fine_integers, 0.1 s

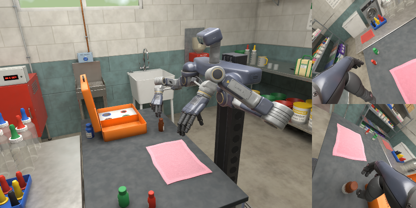R 335 -206 142, 0 0 -100, 56 83 0, 47, tips 15 16 124, 24 78 125, 6 78 125, -10 40 66, -21 39 60. L 407 372 328, -3 0 -100, -98 -18 3, 96, tips 15 12 123, 21 -106 124, 4 -106 125, -13 -107 122, -28 -104 102. Base. Camera 795 1059 741, -30 -88 -36, -94 34 -4
33527,-20608,14191,9196,30025,-55,4737,1519,1568,12412,2361,7791,12519,602,7820,12491,-971,4034,6601,-2143,3900,5954,40710,37200,32768,23981,-20059,-399,9600,1502,1198,12309,2111,-10565,12424,399,-10619,12530,-1255,-10691,12154,-2815,-10436,10223,0,0,0

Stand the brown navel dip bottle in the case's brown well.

32722,-21050,12830,8144,30340,-47,4744,1534,1557,12411,2358,7796,12517,598,7825,12487,-976,4024,6662,-2146,3904,5997,40747,37218,32740,23983,-20057,-421,9600,1501,1197,12309,2111,-10565,12424,399,-10619,12530,-1256,-10691,12154,-2816,-10436,10223,-6,4,-1
